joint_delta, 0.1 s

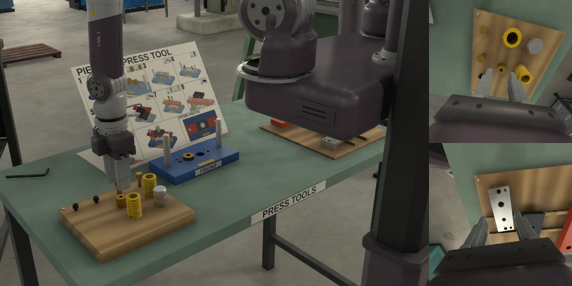R joints 39 41 54 95 -2 -10 52, 255 -344 38, 1 0 -100, 100 2 1, 58. L joints 22 57 19 99 0 6 66, 390 320 65, 0 0 -100, -100 5 0, 36. Torso joints 885. Base. Camera -466 813 594, 67 -61 -42, -68 -73 -2

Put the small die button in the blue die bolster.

L500534506474499485501500 B500500500
